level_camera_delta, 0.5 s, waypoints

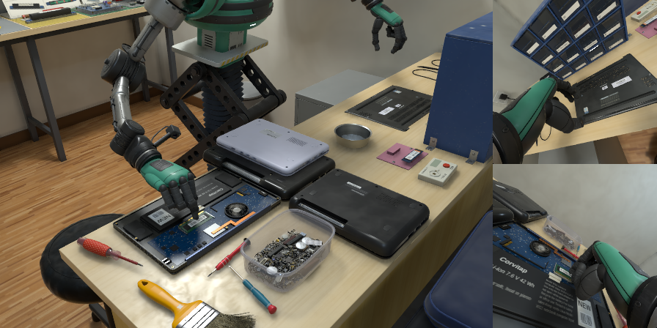R -121 553 728, 36 87 -34, 62 -49 -61, 0, tips 21 44 80, 17 48 125, 6 44 74, -10 40 66, -22 39 60. L 443 422 1425, 2 100 -1, -82 3 58, 40, tips 15 -20 124, 23 -74 125, 6 -74 125, -10 -40 66, -21 -39 60. Base. Camera 584, -1 51 86, 100 2 0

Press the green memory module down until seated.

R500504500499500499500t500500500i500500500m500500501r500500500l500500500 L500500500500500500501t500501500i500500500m500500500r500500500l500500500 B500500500
